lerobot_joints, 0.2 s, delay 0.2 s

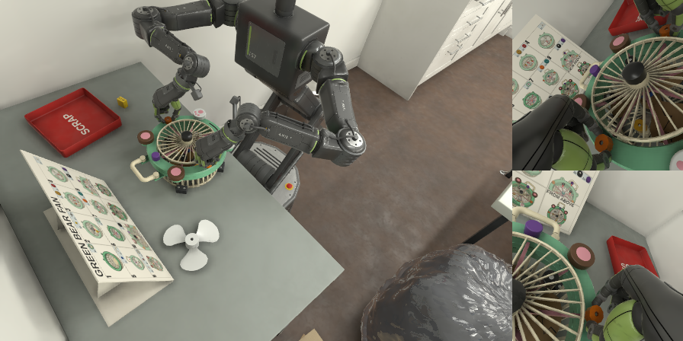R joints 89 24 -87 110 56 -108 110, 476 -78 130, -1 -1 -100, 86 -51 -1, 8, tips 13 30 123, 17 63 124, 6 44 71, -10 40 63, -21 40 56. L joints 76 50 -69 109 72 -67 21, 504 149 134, 0 0 -100, -80 60 0, 11, tips 15 -29 124, 15 -66 126, 6 -44 74, -10 -40 66, -21 -39 60. Torso joints 361. Base. Camera 954 626 962, -51 -34 -79, -67 74 12
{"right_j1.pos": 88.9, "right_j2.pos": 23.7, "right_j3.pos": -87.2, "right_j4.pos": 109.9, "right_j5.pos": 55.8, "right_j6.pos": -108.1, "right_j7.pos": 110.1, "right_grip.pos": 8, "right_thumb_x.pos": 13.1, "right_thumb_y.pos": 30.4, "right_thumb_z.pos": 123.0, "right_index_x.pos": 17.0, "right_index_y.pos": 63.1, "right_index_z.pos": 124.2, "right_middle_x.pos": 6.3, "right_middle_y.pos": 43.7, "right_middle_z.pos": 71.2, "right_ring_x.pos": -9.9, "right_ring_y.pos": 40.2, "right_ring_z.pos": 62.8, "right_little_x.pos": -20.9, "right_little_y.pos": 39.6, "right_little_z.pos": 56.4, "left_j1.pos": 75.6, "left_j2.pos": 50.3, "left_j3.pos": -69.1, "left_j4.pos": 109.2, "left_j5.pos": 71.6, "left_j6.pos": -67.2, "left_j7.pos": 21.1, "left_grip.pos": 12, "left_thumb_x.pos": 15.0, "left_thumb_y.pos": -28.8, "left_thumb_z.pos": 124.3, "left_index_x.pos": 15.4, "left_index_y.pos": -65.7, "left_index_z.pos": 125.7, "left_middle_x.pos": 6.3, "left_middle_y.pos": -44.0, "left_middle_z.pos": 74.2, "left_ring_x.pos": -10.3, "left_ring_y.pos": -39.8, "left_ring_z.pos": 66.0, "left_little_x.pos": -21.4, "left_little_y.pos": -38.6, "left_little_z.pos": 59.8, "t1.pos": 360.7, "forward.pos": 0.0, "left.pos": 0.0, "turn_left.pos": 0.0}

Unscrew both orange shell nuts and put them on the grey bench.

{"right_j1.pos": 94.3, "right_j2.pos": 23.0, "right_j3.pos": -92.6, "right_j4.pos": 109.4, "right_j5.pos": 60.3, "right_j6.pos": -105.4, "right_j7.pos": 114.6, "right_grip.pos": 0, "right_thumb_x.pos": 17.6, "right_thumb_y.pos": 37.6, "right_thumb_z.pos": 121.2, "right_index_x.pos": 16.3, "right_index_y.pos": 56.8, "right_index_z.pos": 122.5, "right_middle_x.pos": 6.3, "right_middle_y.pos": 43.8, "right_middle_z.pos": 66.0, "right_ring_x.pos": -9.8, "right_ring_y.pos": 40.2, "right_ring_z.pos": 58.8, "right_little_x.pos": -20.9, "right_little_y.pos": 39.6, "right_little_z.pos": 53.1, "left_j1.pos": 75.5, "left_j2.pos": 50.8, "left_j3.pos": -68.7, "left_j4.pos": 108.2, "left_j5.pos": 74.9, "left_j6.pos": -65.9, "left_j7.pos": 15.9, "left_grip.pos": 0, "left_thumb_x.pos": 16.3, "left_thumb_y.pos": -46.1, "left_thumb_z.pos": 119.6, "left_index_x.pos": 18.1, "left_index_y.pos": -46.8, "left_index_z.pos": 119.9, "left_middle_x.pos": 6.3, "left_middle_y.pos": -43.7, "left_middle_z.pos": 71.7, "left_ring_x.pos": -9.9, "left_ring_y.pos": -39.9, "left_ring_z.pos": 63.5, "left_little_x.pos": -20.5, "left_little_y.pos": -38.9, "left_little_z.pos": 57.2, "t1.pos": 359.1, "forward.pos": 0.0, "left.pos": 0.0, "turn_left.pos": 0.0}
